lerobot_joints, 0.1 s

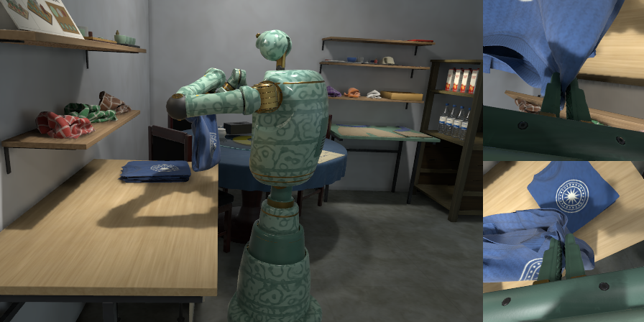R joints 70 39 -51 140 104 -131 -56, 416 -123 1162, 58 22 -78, 13 -97 -18, 7. L joints 83 33 -66 135 101 -124 -49, 419 75 1163, 58 -21 -79, 11 98 -17, 9. Torso joints 392. Base. Camera -321 1583 1397, 30 -92 -26, -94 -33 5
{"right_j1.pos": 70.1, "right_j2.pos": 39.0, "right_j3.pos": -50.7, "right_j4.pos": 139.7, "right_j5.pos": 104.4, "right_j6.pos": -130.5, "right_j7.pos": -56.0, "right_grip.pos": 6, "left_j1.pos": 83.3, "left_j2.pos": 33.3, "left_j3.pos": -65.9, "left_j4.pos": 135.1, "left_j5.pos": 101.2, "left_j6.pos": -124.0, "left_j7.pos": -49.2, "left_grip.pos": 8, "t1.pos": 391.8, "forward.pos": 0.0, "left.pos": 0.0, "turn_left.pos": 0.0}

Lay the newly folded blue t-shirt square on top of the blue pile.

{"right_j1.pos": 70.0, "right_j2.pos": 39.0, "right_j3.pos": -50.6, "right_j4.pos": 139.5, "right_j5.pos": 104.2, "right_j6.pos": -130.5, "right_j7.pos": -56.2, "right_grip.pos": 7, "left_j1.pos": 83.2, "left_j2.pos": 33.3, "left_j3.pos": -65.9, "left_j4.pos": 134.9, "left_j5.pos": 101.2, "left_j6.pos": -124.0, "left_j7.pos": -49.2, "left_grip.pos": 4, "t1.pos": 391.8, "forward.pos": 16.6, "left.pos": -59.8, "turn_left.pos": 5.1}
